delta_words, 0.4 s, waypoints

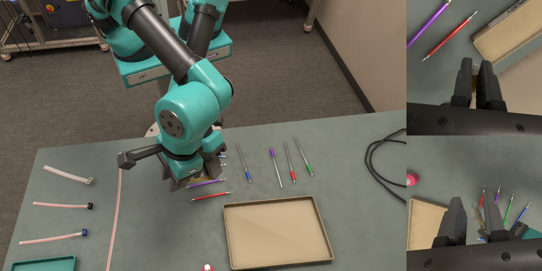R -82 535 289, -21 97 -12, -54 -1 84, 24. L 1 621 355, 30 82 -48, 75 -52 -42, 10. Camera 719, -3 80 60, 100 4 0

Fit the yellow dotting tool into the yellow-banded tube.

R left 20 up 15 near 27 tipaway 3 cw 4 tipright 7 open 14 L right 74 down 10 near 26 tipaway 9 cw 12 tipright 7 close 9
